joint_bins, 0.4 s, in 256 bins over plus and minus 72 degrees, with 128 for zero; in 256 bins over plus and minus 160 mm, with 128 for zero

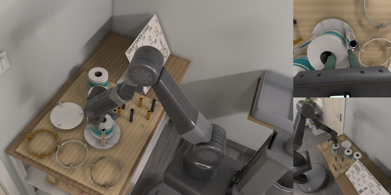R joints -18 50 90 0 39 8, 550 86 874, 1 0 -100, -17 99 0, 31. Torso joints 515. Base. Camera 39 702 2066, 27 -58 -76, -83 -54 11

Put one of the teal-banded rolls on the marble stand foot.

128 131 128 128 125 128 61 128 128 128 128
